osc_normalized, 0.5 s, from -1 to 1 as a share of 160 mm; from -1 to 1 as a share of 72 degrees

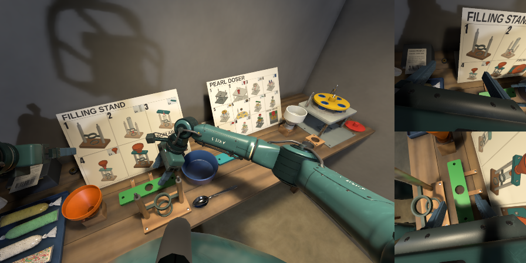R 451 94 84, -18 52 -83, 95 32 0, 67. L 451 382 225, 70 4 -71, 5 -100 -1, 110. Base. Camera 112 -9 578, 74 -7 -67, -10 -99 0

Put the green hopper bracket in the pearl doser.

[-0.030, 0.071, -0.276, -0.006, 0.005, 0.008, -0.12, 0.000, 0.000, 0.000, 0.000, 0.000, 0.000, -1.00, 0.000, 0.000, 0.000]
